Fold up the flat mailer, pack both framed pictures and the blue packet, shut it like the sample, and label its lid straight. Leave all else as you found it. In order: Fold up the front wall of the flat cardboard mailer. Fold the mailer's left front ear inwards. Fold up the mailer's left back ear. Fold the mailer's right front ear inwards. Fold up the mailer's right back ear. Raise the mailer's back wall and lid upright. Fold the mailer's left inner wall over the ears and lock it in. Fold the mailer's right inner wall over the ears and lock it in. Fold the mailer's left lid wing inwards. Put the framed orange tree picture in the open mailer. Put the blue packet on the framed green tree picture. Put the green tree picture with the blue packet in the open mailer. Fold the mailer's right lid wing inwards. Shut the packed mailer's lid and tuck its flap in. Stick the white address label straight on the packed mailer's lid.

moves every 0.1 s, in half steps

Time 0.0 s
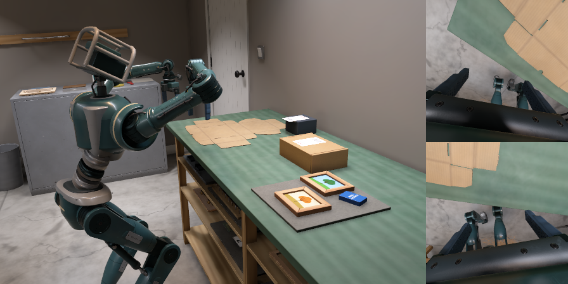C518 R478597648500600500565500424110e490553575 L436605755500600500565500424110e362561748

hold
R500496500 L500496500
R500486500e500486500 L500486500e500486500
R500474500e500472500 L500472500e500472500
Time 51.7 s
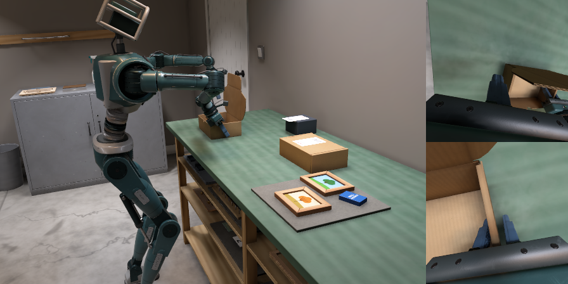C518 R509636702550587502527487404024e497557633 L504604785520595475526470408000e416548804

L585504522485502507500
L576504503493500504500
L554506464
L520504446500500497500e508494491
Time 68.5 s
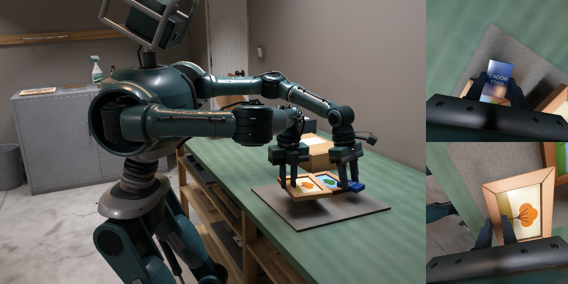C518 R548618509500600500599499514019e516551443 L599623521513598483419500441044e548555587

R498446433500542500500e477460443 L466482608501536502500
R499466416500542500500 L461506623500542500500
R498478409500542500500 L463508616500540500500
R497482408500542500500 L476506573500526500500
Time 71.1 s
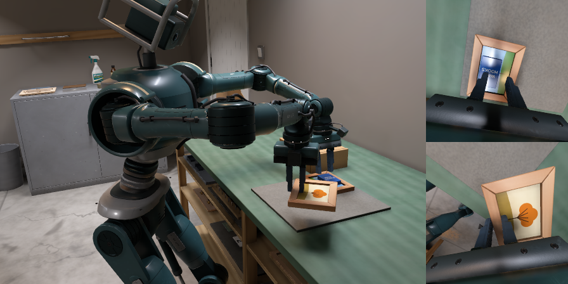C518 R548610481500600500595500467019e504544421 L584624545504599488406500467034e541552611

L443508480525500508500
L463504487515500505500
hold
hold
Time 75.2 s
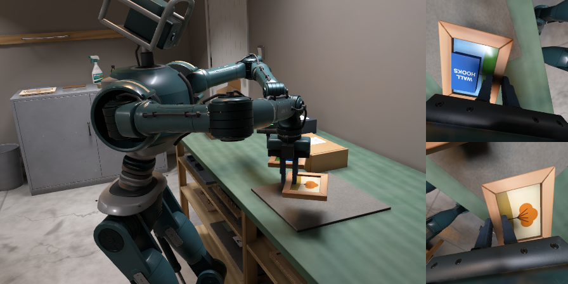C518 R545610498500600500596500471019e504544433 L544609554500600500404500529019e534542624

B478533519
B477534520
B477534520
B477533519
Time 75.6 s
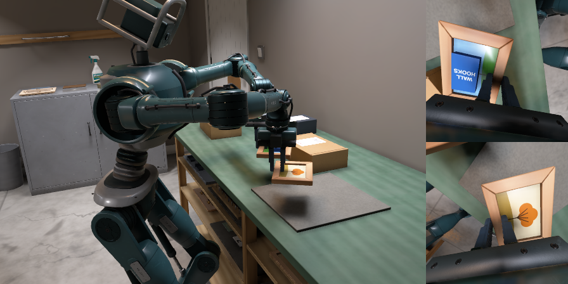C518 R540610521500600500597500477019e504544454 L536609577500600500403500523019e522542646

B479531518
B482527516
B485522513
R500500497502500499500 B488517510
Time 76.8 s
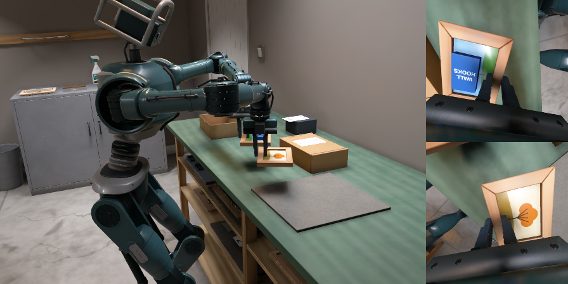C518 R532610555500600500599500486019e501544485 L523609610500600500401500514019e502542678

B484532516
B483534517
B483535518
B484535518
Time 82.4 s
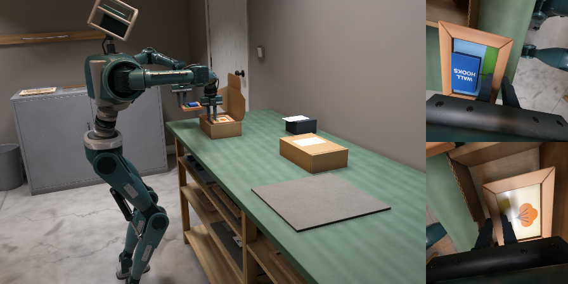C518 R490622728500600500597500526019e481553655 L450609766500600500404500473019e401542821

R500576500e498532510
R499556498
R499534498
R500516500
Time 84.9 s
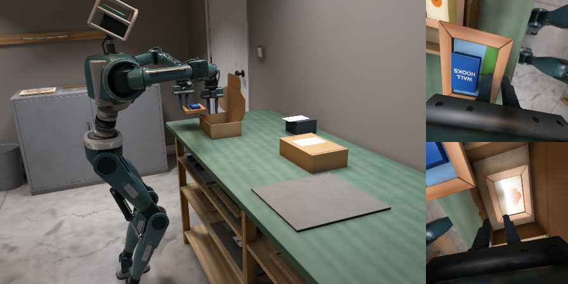C518 R493611722500600501598500522026e481546649 L454609750500600500404500473019e413542813

R522486434505540503500 L523500401e569500433
R522492431510558505494 L524500405e563502430
R524494429511568506500 L526498404e560500422
R524494429511570509500 L534498410500502500500e554502419
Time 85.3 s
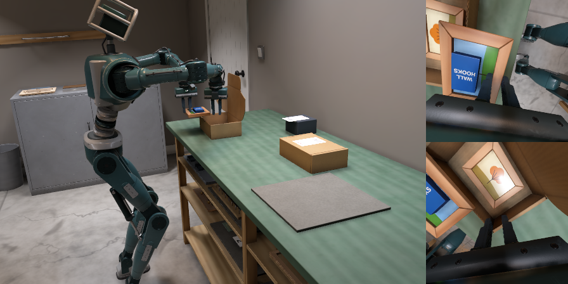C518 R498609707498600508598504478020e480546632 L460609729500600500404500473019e428542797

R525492431512570508500 L558498445e539508438
R524492432511570506500 L583498486e523508459
R524494432509570508500 L596500510e518512466
R522494431509570508500 L597504517500500497500e515512469
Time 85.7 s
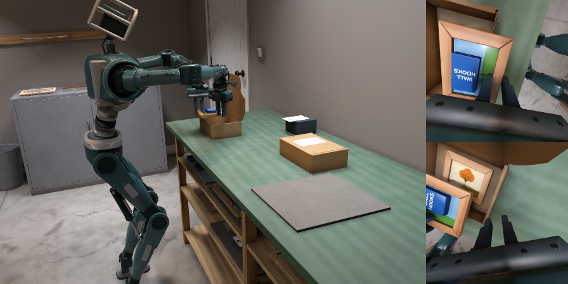C518 R503607692499599517573513433020e474546615 L478610725499600500403499474019e434544786

R524494429511570506500 L587518518e515520469
R522494434510566505500 L571536518e515530469
R514496461505540503500 L542552512e509530479
L515560505
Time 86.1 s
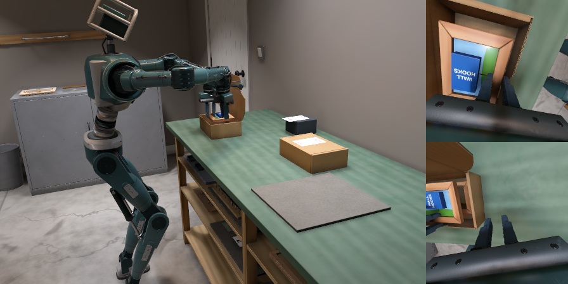C518 R507606681504597522542519411020e468547603 L490618728500600500403500474019e437550779

L501562504
R498500501 L498560501
L500548500
L500530500
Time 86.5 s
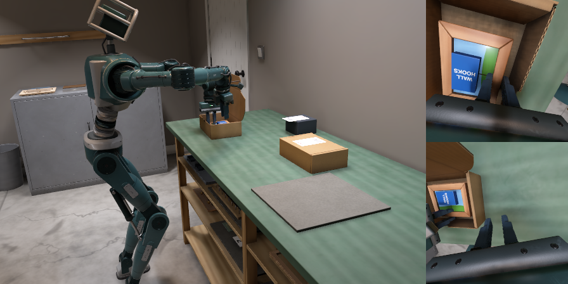C518 R507606681504597522542519411020e468547603 L490630728500600500403500474019e438557778

L501514502
R500500500
hold
hold
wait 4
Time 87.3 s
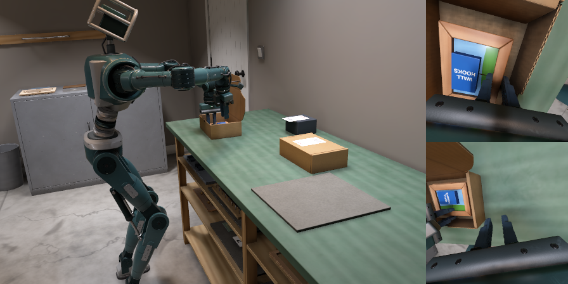C518 R507606681504597522543519411020e468547603 L490631728500600500403500474019e438558778

R500500503
hold
R500500500
hold
L500502500500500500510
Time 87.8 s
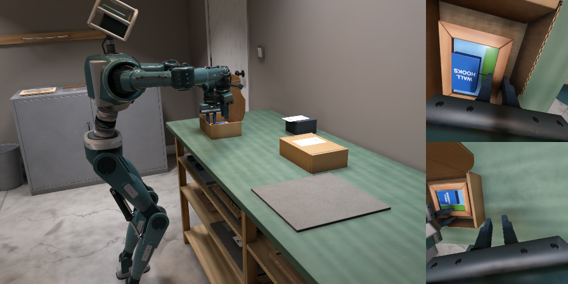C518 R507606681504597522543519411020e468547604 L490631728500600500403500474019e438558778

L500502500500500500508
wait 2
L500500500
L500498500
L500468500
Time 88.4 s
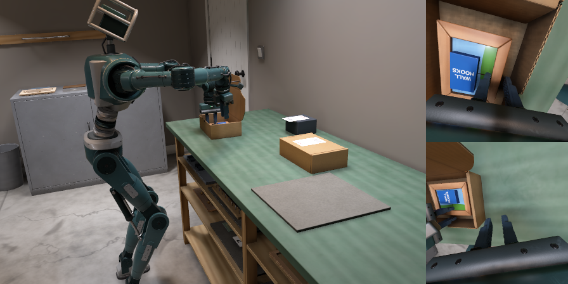C518 R507606681503597522543519411020e468547604 L490630728500600500403500474027e438558778

L500418500e498452513
L485398513497500500500e487440535
L455414533493502498500e469450571
L444448564483500496500e443472609
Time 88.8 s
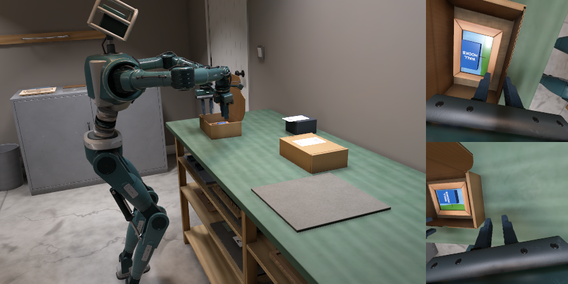C518 R507607681503597522542519411020e468547604 L486613731501600498403501475027e435547786

L453478596468500493500e416504635
L464498618458500491540
L473506626454500489540
L508512601457500490540
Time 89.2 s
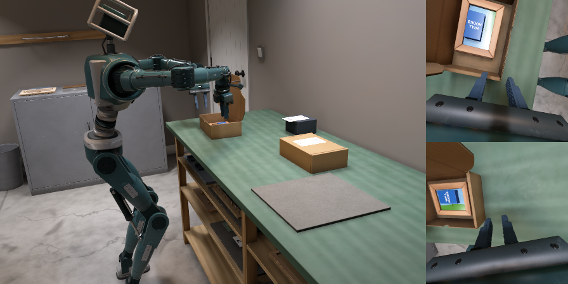C518 R507606682503597522543519411020e468547604 L477611758509594466403500474043e413552814

L564518556462500490540
L578518520474500494540e523532480
L544510505487500498537
hold
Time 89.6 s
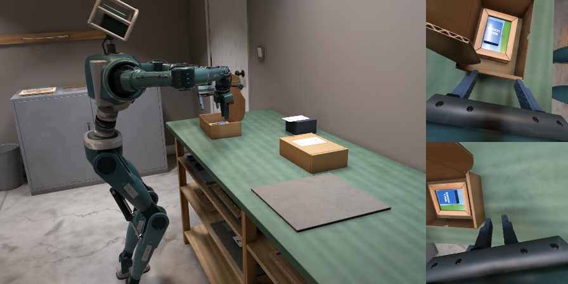C518 R507606681503597522542519411020e468547604 L489613762513586451403500474079e412559815

L499500498
hold
hold
hold
L500500500
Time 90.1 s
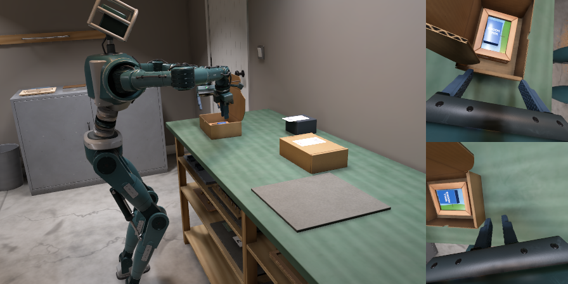C518 R507606681504597522543519411020e468547604 L489613762513587452403500474094e412559815

hold
hold
R546496508507506505480 L502518493
R594494517512512508500 L504536489
R609496525512514508500 L505546488500498500500
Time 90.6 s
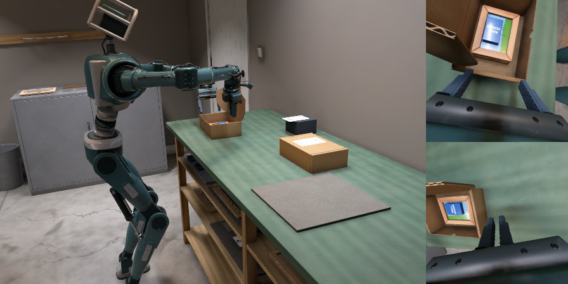C518 R520606684501596527536525410006e471548608 L489618761513587452403500474094e413561814

R608496531512514508500 L502542487
R602496533511512506500e536510588 L499526493
R598502534510510505500e534510598 L499526496
R563502552507508502500e522506584
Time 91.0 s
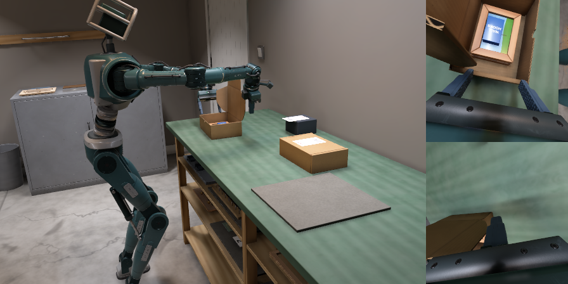C518 R540605691498594535527534410000e479550627 L490620760514586451404500473094e413563813

R516504568e510502557
R475500548503502495500
R445498510508502491500
R430494486515502484500
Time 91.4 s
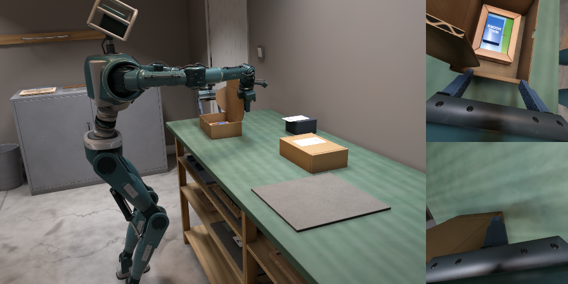C518 R532605699504592539527536411000e479550627 L490620760514586451404500473094e413563813

R424496486517504477500
R424494507517504477500
R426494537516502481500e477494454
R440498562514500485500e495492491
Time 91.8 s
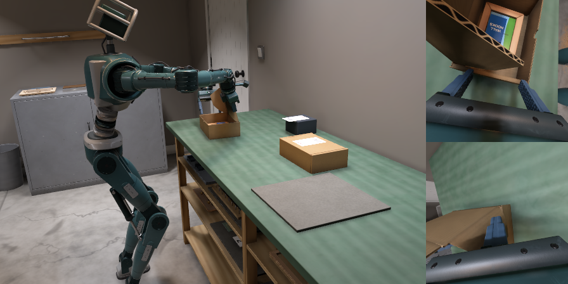C518 R517603701520585549531542415000e471550608 L490620760512586451403499474094e414563813

R461500584513498491500
R492500586511498498500
R512504590511496504500
R541504570507498502500
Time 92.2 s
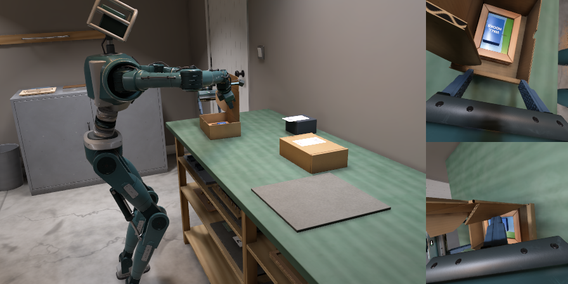C518 R517603718522580556532548418000e475551617 L490620760513586450404499473093e414563813

R555502545
R545500522
R522502507
hold
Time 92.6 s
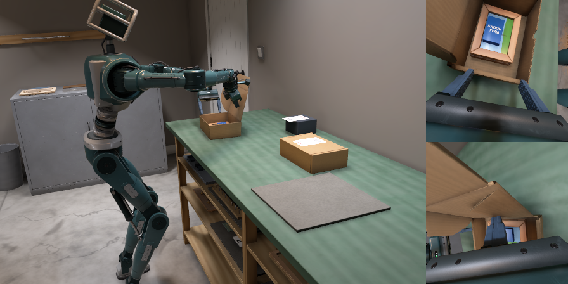C518 R523603723521580556533549419000e478553625 L490620760513586450404499473093e414564813

hold
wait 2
R477502480495492494500
R440504451488480486500e480486443
R422504430484472482500e469480424
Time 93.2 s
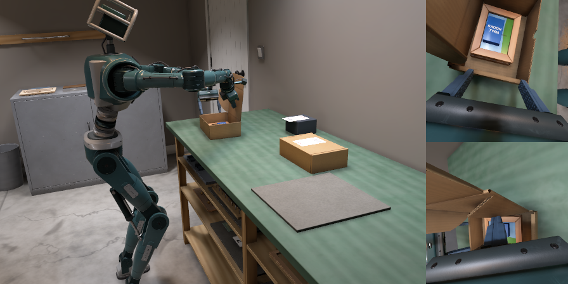C518 R517603718522581555541544420000e476551619 L490620760513586450404499473093e414563813

R422502425486470480500e461482418
R445502445490478488500e470494444
R476502476
hold
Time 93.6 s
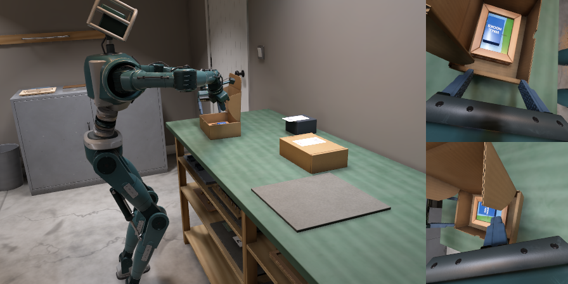C518 R506603707522582552556533424000e470549607 L490620760513586450404499473093e414563813

hold
hold
hold
hold
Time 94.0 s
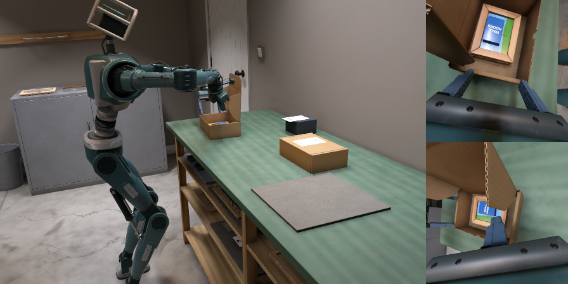C518 R505603706521583552556533424000e470549607 L490620760513586450404499473093e414563813

R503504500
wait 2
R503502500
hold
R504488507495492497540
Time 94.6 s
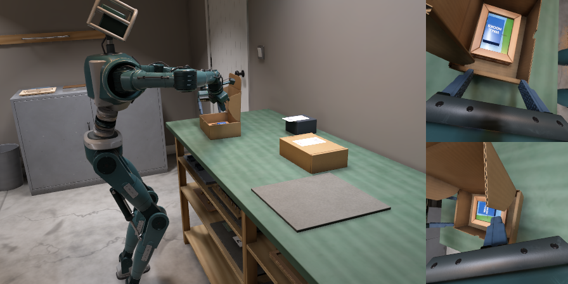C518 R506603706521583552556533424000e470549607 L490620760513586450404499473093e414563813

R507446526480470489540
R508404546467450481540
R506386553462442477535
R507390552461442479500e520424597
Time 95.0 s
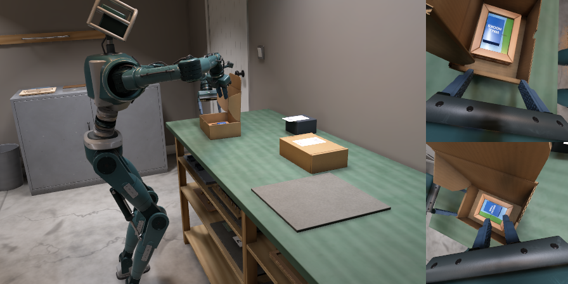C518 R507586714517590540581511442029e475540620 L490620760513586450404499473093e414563813

R509390550461440479500e511422604
R514392556461440479500e501430612
R528410566462440477500e493442627
R544438573463442479500
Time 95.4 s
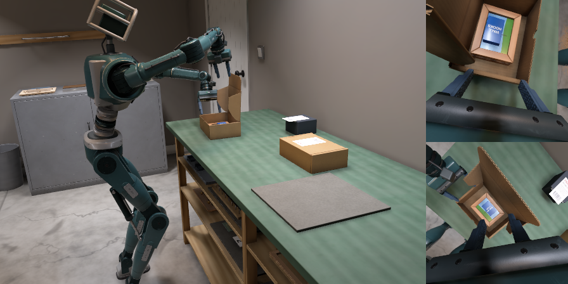C518 R510563727519596521597485484046e476524645 L490620760513586450404499473093e414563813

R558476571466448479500
R567504566470454481500
R557514548477466485500
R531512524
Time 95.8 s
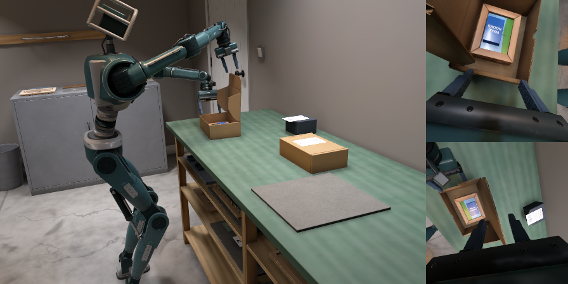C518 R521560741525596507594474522046e471524673 L490620760513586450404499473093e414563813

hold
R507504496
hold
hold
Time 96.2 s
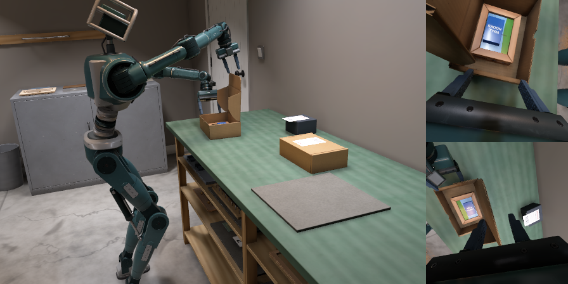C518 R522561741527596507593472523046e471525674 L490620760513586450404499473093e414563813

hold
R504502502
R504504502
R504504502
hold
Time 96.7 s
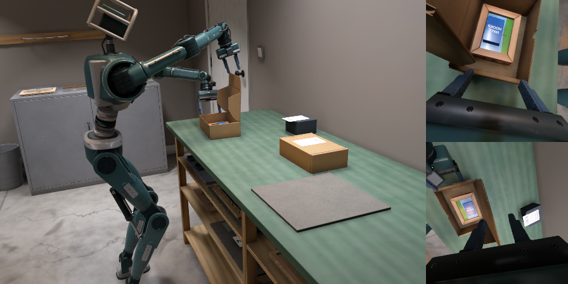C518 R522561741527596507593472523046e471525674 L490620760513586450404499473093e414563813

hold
R497524500498498504500
R493546498498498507478
R492554497
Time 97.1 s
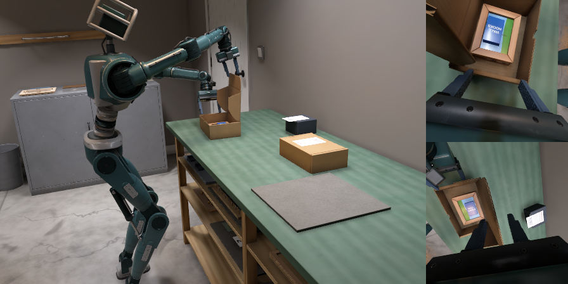C518 R521567741524597506594475524038e472527673 L490620760513586450404499473093e414563813

R489546496500500503460e511510480
R493530498498502501466
R499512498
R500506500500500500500
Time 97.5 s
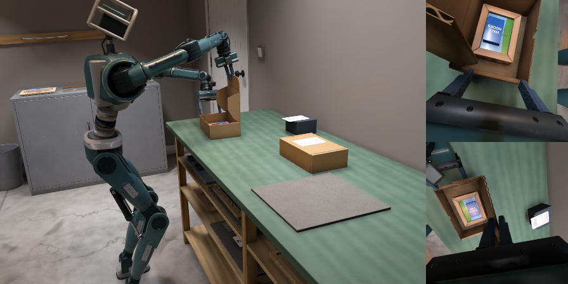C518 R519572740524597506594476524006e473528670 L490620760513586450404499473093e414563813

R500506500500500497500
R499504498506500479500
R495506497510500460500
R492508497512500450500
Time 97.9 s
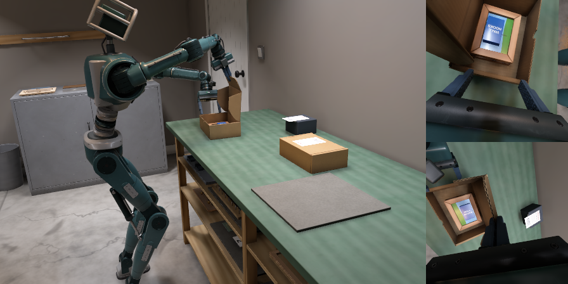C518 R518573740537592509590462523002e475527663 L490620760513586450404499473093e414563813

R490510498514500446500
R490512498514500443500
R490514498514500443500e496484483
R492516497513500444500
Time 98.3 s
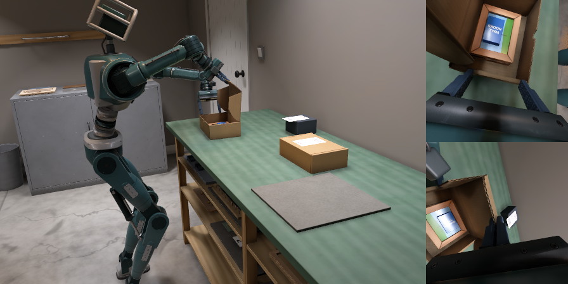C518 R514575739574564519562423516002e475523655 L490620760513586450404499473093e414563813

R495516497513500444500
R496518498514500446500
R497518497514500446500
R497518497514500446500e502532546
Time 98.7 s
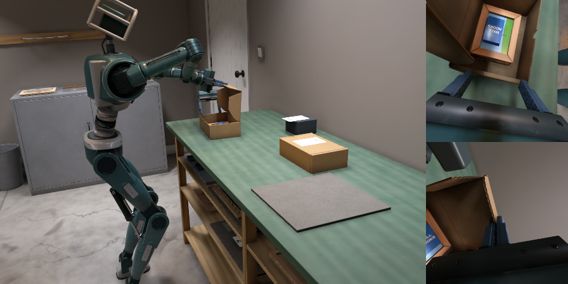C518 R512579739593526524525403507002e476527660 L490620760513586450404499473093e414563813

R499518498513502447500e500538552
R499514498510502462500e500532540
R495508497504502483500
R482512494500502500500
